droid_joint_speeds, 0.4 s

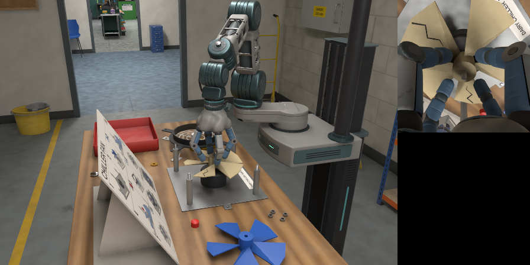R joints 18 -67 9 119 0 52 -40, 429 196 103, 0 0 -100, 0 100 0, 52, tips 0 -35 157, 35 0 158, 0 36 158, -35 0 157. Torso joints 597. Base. Camera 723 1159 597, -23 -90 -38, -97 25 -1

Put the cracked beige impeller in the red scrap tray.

[0.00, 0.00, 0.00, 0.00, 0.00, 0.00, 0.00, 0.74, 0.000, 0.011, -0.001, -0.013, 0.000, 0.000, 0.000, -0.011, -0.001, 0.014, 0.000, -0.002, 0.000, 0.000, 0.000, 0.000]
